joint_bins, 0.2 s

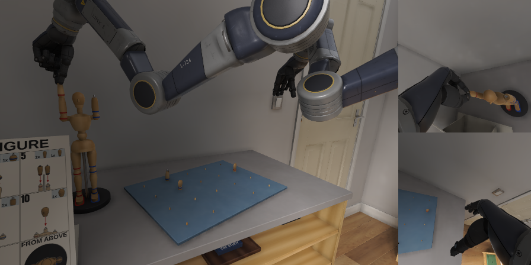R joints -61 67 51 102 -55 -96 -19, 506 -65 369, 0 0 -100, 100 0 0, 96, tips 15 -12 123, 21 106 124, 4 106 125, -13 107 122, -28 104 102. L joints 49 68 8 67 -8 -96 -14, 434 678 389, -8 9 -99, -69 -72 -1, 0, tips 15 -38 124, 16 -55 125, 6 -44 68, -10 -40 60, -21 -39 54. Torso joints 733. Base. Camera -250 414 394, 95 -20 -22, -19 -98 4

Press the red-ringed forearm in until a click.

128 128 128 130 128 127 127 255 128 128 128 128 128 128 128 128 128 128 128 128 128 128 128 127 132 127 130 127 123 129 1 128 133 129 128 124 129 128 128 129 128 128 129 128 128 129 128 128 128 128
